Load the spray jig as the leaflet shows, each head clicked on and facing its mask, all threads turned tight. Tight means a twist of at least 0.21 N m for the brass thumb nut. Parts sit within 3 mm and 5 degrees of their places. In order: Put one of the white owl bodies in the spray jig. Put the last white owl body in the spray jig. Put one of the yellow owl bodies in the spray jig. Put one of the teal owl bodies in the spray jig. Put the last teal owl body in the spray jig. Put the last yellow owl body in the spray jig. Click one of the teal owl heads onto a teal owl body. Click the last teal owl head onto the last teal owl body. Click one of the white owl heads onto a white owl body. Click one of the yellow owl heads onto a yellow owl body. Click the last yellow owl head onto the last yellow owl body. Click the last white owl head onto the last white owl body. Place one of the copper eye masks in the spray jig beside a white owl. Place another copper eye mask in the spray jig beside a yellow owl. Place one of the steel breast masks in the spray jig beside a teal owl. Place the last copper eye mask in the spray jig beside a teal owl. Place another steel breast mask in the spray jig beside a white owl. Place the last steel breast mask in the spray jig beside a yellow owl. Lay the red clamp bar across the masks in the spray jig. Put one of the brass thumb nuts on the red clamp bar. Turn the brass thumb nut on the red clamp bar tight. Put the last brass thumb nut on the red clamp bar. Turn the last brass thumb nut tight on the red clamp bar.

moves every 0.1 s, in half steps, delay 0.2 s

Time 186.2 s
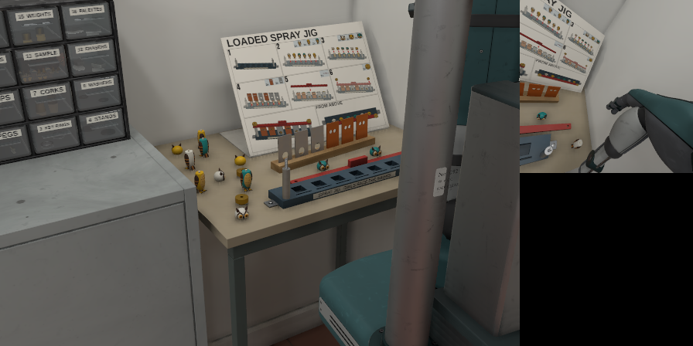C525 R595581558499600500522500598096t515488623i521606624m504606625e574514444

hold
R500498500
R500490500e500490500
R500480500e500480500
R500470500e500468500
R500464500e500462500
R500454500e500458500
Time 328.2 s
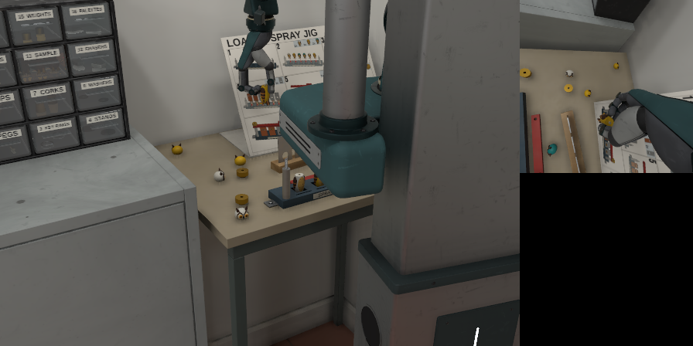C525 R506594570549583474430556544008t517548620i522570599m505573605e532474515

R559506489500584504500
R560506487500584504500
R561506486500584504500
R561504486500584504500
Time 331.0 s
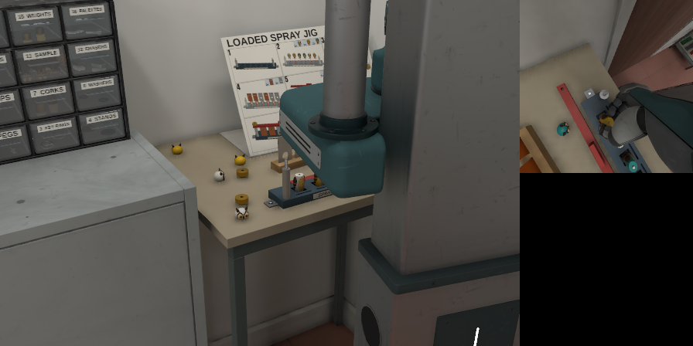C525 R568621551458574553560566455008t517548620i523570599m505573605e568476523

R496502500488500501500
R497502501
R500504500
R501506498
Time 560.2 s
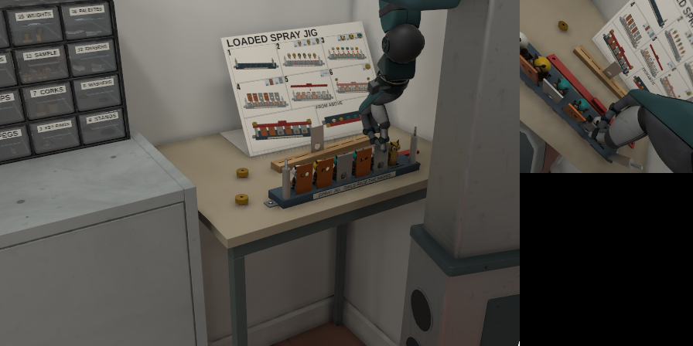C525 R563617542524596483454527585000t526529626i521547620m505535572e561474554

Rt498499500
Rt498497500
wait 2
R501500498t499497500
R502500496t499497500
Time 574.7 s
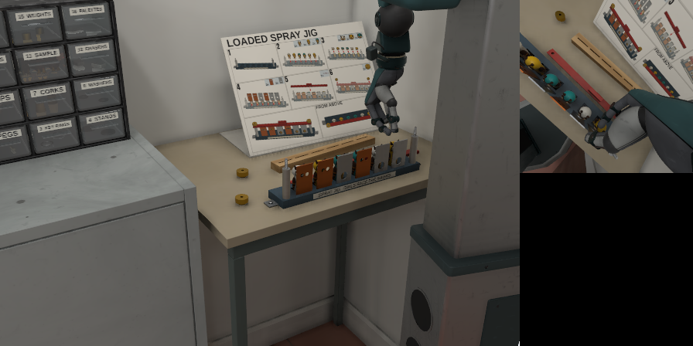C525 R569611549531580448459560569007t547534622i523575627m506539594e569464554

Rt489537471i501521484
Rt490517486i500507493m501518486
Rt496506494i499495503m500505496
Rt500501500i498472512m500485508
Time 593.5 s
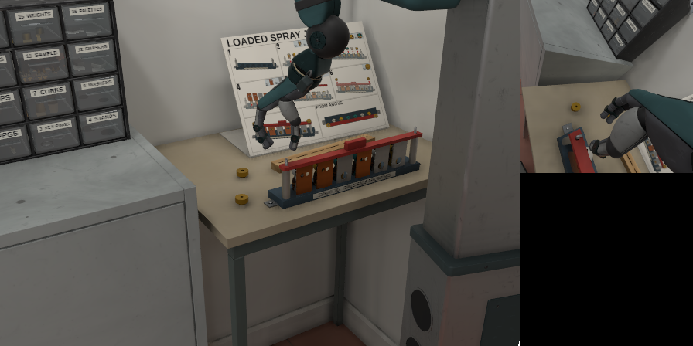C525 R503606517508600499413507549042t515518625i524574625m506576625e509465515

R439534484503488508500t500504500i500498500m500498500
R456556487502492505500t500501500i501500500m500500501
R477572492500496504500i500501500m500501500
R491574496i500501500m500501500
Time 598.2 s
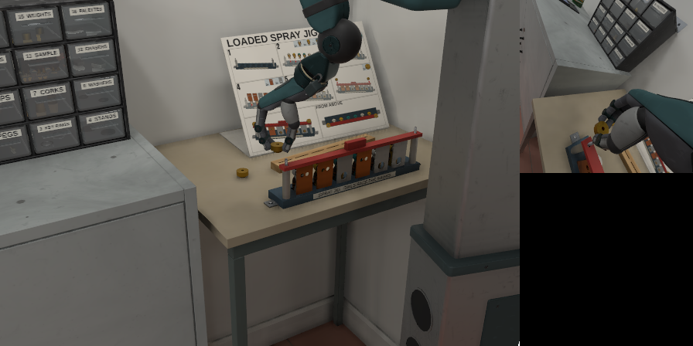C525 R507603510500600500414500550020t515529624i524564625m507564625e507468514

R502500501
hold
hold
hold
R501500503
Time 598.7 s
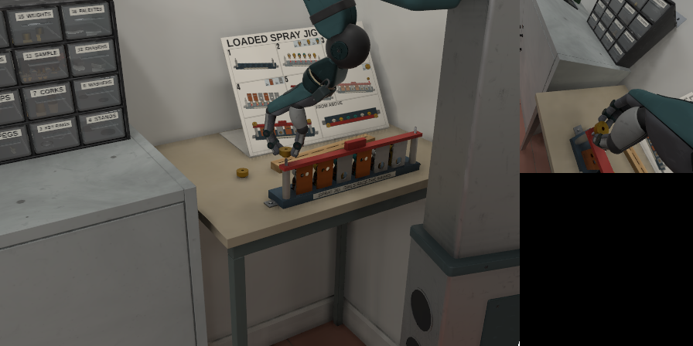C525 R510606509500600500414500552020t515529624i524564625m507564625e508471515

hold
hold
hold
R499502497502496501500
R500506496504494500500
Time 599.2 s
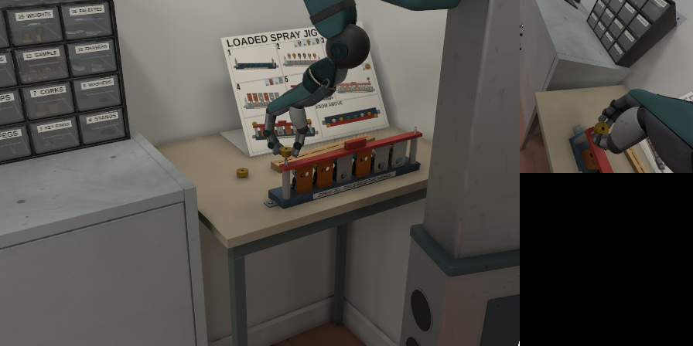C525 R510606510500600500414500552020t515529624i524564625m507564625e508471516

R502510496503494499500
R501512498
R500514500
R500514500t502512497
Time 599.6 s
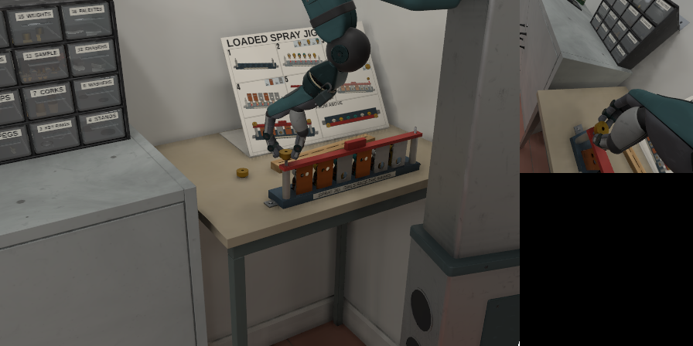C525 R510608509501600502413500549020t515529624i524564625m507564625e507473515

hold
hold
hold
R500502500t502509498i499496499m500496499
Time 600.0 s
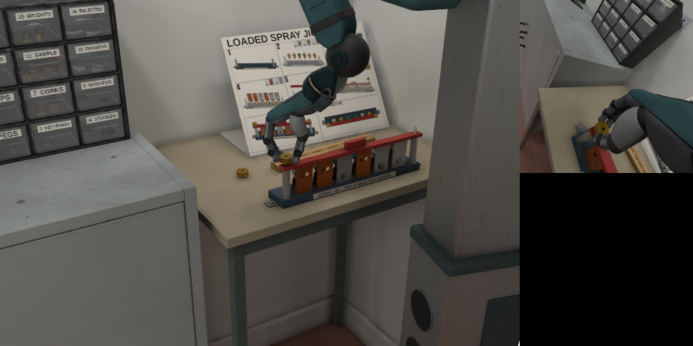C525 R510609509501600502413500549022t515528625i524565625m507564625e507475515

Rt501503500i500499500m500499500
Rt500499500i500501500m500501500
Rt500497500i500503500m500503500
Rt500495500i500505500m500505500
Rt500492500i500509500m500510500
Rt500494500i500506500m500508500
Rm500504500
hold
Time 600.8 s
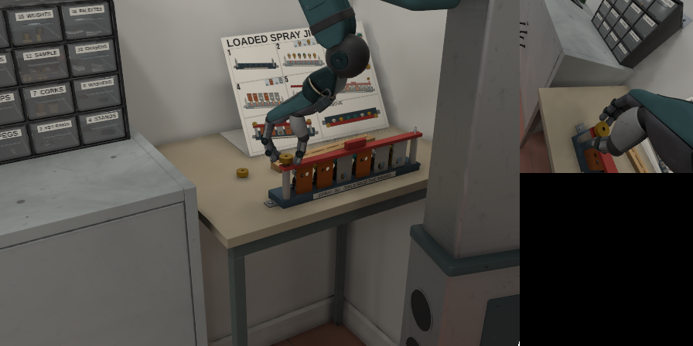C525 R510610509501600502413500549037t515521625i524573625m507573625e507475515

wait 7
R500498500501498498500
R496494498500488485500
R492490499497476468500
R487490501493462451500
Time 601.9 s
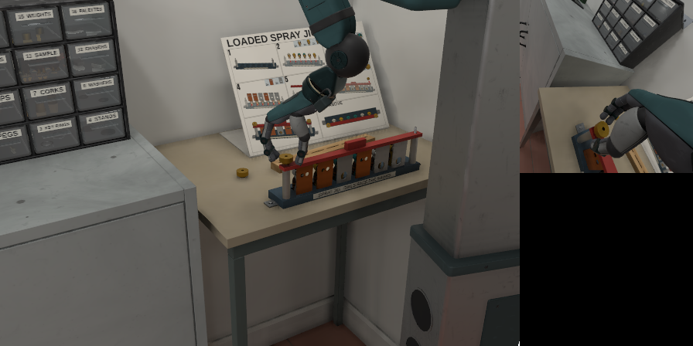C525 R510609509505600502411503546038t515520625i524573625m507573625e507473515

R485490500489450441500
R482490501485442436500
R485490500481440439500
R493494497485438454500
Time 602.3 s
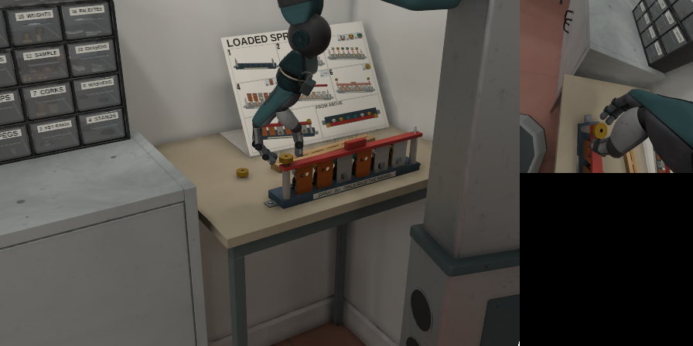C525 R508607509541591504410541514038t515520625i524573625m507573625e507459510

R502498496490444474500
R513500499495464487500
R518500504
hold
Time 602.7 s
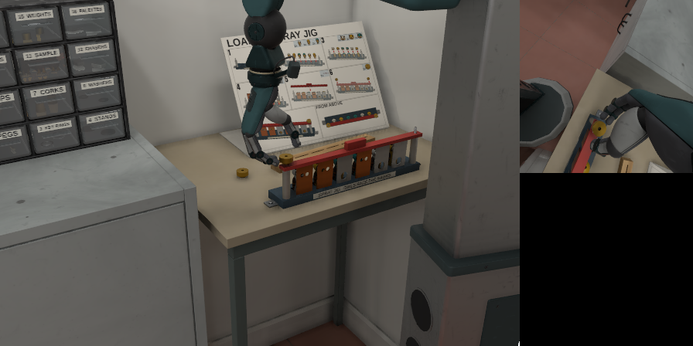C525 R509606509558580516423560479038t515520625i524573625m507573625e506459508

R508502501500500500500
R506502501
Ri499497500
R506502501498508499500i499496500
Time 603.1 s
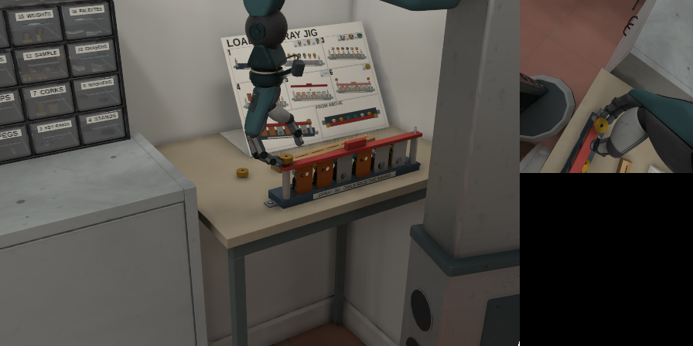C525 R510606510558580517423560478040t515520625i524576625m507575626e506459508

R505502502500544500500
R506502505500586500500m500498500
R506502507500608500500i499496500
R506502507500612500500
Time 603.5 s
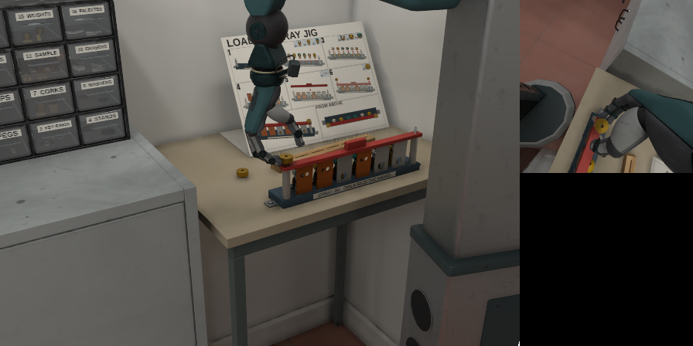C525 R510606509560580499420560501040t515520625i524575626m507575626e508459510

R508502506500612500500i499496499m500497499
R510502502500612500500i499496499
R510500502500614500500
R511500500500614500500
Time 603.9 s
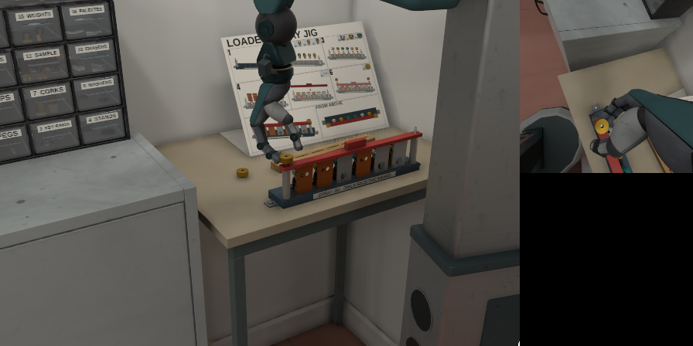C525 R510606509542580457444560557039t515520625i524574625m507574625e510459515

R510500498500612500500
R508500497500612500500m499497500
R509500495500612500500
R509502495498612499500
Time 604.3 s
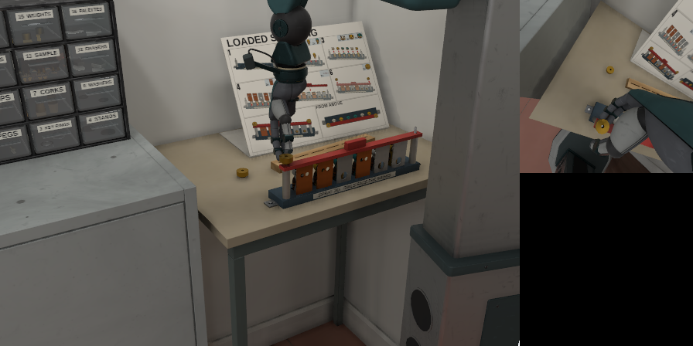C525 R509606509498580440501560580040t515520625i524573625m507575625e512459518

R508502492498612499500m500495499
R506502492500614500500m500495499
R502500490500614500500m500495499
R500500491498612499500m500495499
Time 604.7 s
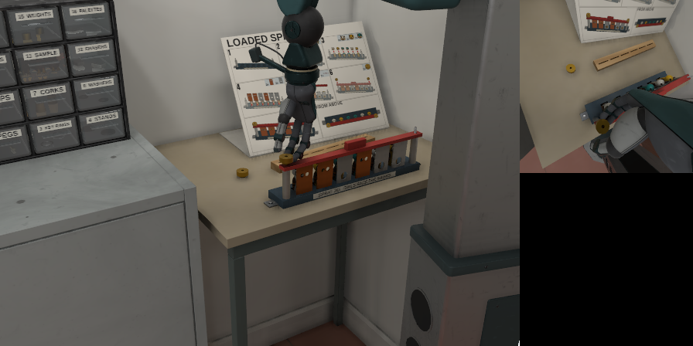C525 R509606509456580459558560555039t515520625i524573625m506575625e511459517

R497500492498612499500
R499502493500608500500m500494499
R506502492500582500500
R515500491500552500500
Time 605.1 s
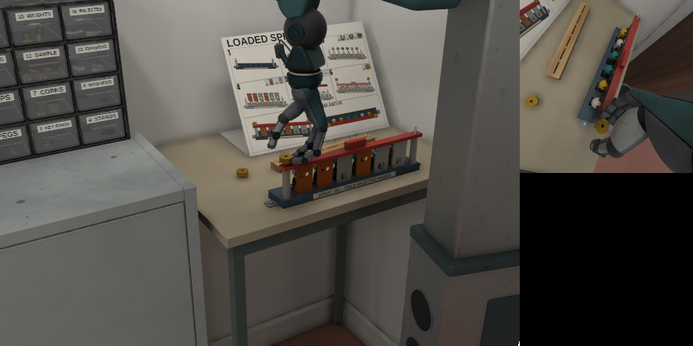C525 R509606510440580502580560497039t515520625i524574625m506574625e508459511

R513500495500526500500i500498500
Ri500501500m500501500
Ri501503501m500503501
Rm500504501
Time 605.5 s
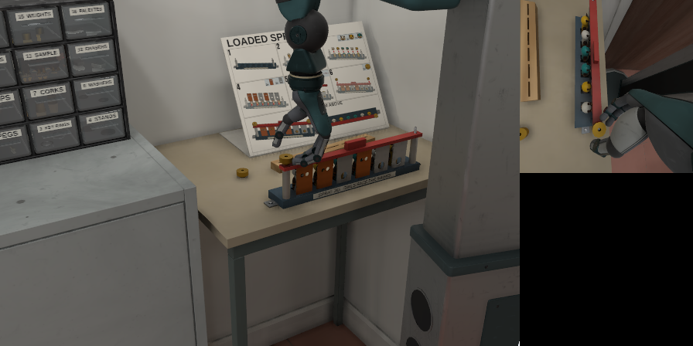C525 R511606509442580516577560479035t515520625i523571625m506569624e507460509

R500500500500492500500i500502500
R501500507500454500500
R501500513500412500500
R499500517502390501500
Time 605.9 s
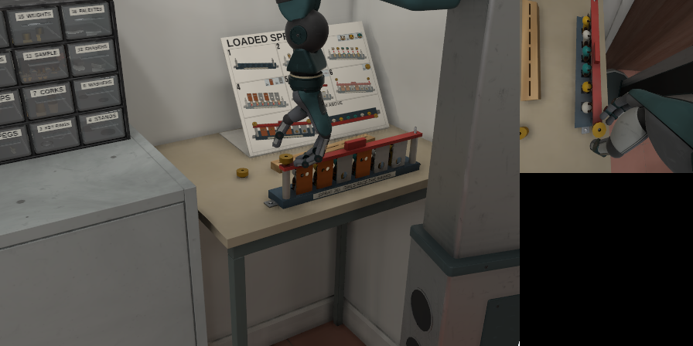C525 R511606509441580508579560489039t515520625i524573625m506573625e507460511

R495500517501384503500
R492500514502384501500
R491498511500384500500
R489498510500384500500
